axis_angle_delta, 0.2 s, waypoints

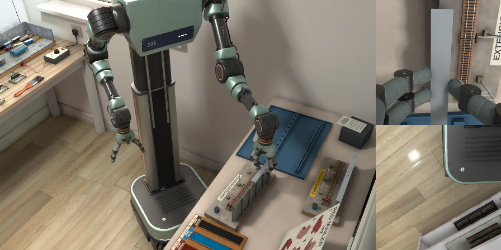R 99 -241 769, 0 0 -100, -1 100 0, 126, tips 0 -75 146, 12 74 147, -12 74 147. L 596 165 911, 0 1 -100, -91 -42 -1, 15, tips 0 18 146, 12 -15 147, -12 -14 147. Base. Camera 1540 -603 2139, -70 33 -64, 46 89 -4

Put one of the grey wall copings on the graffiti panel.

right position: 0.0 0.0 0.0
left position: 0.0 0.0 -0.3; gripper: 0.0; thumb: 0.0 -0.6 -0.2; index: 0.0 0.3 -0.1; middle: 0.0 0.5 -0.2
base: 0.0 0.0 0.0
